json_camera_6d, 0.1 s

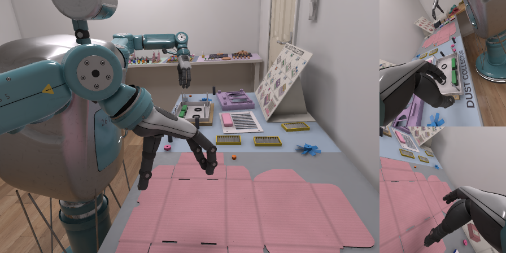R -24 83 457, 6 92 39, 92 -21 34, 96, tips 15 -12 123, 21 106 124, 4 106 125. L -33 -206 1275, -7 94 33, -36 -34 87, 48, tips 15 -16 124, 23 -79 125, 7 -79 125. Base. Camera 418, -6 -92 -39
{"right": {"position": [-0.024, 0.083, 0.457], "rotation": [-0.395, -0.339, 0.854, 0.917, -0.205, 0.343], "gripper": 0.096, "thumb": [0.015, -0.012, 0.123], "index": [0.021, 0.106, 0.124], "middle": [0.004, 0.106, 0.125]}, "left": {"position": [-0.033, -0.206, 1.275], "rotation": [-0.931, 0.059, -0.360, -0.358, -0.336, 0.871], "gripper": 0.048, "thumb": [0.015, -0.016, 0.124], "index": [0.023, -0.079, 0.125], "middle": [0.007, -0.079, 0.125]}, "base": [0.000, 0.000, 0.000]}

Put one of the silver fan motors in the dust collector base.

{"right": {"position": [-0.024, 0.082, 0.457], "rotation": [-0.395, -0.338, 0.854, 0.917, -0.205, 0.343], "gripper": 0.096, "thumb": [0.015, -0.012, 0.123], "index": [0.021, 0.106, 0.124], "middle": [0.004, 0.106, 0.125]}, "left": {"position": [-0.030, -0.227, 1.327], "rotation": [-0.879, 0.159, -0.450, -0.477, -0.315, 0.820], "gripper": 0.045, "thumb": [0.015, -0.017, 0.124], "index": [0.023, -0.078, 0.125], "middle": [0.006, -0.077, 0.125]}, "base": [0.000, 0.000, 0.000]}
